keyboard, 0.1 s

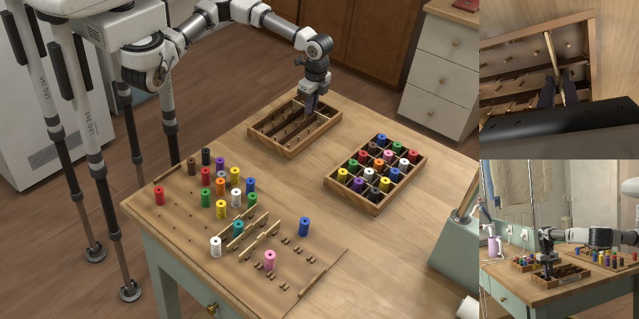R 238 934 1236, 0 100 0, 68 0 73, 16. Base. Camera 1874, 1 69 73, 100 -1 0

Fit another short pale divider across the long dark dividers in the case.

> r16 s2
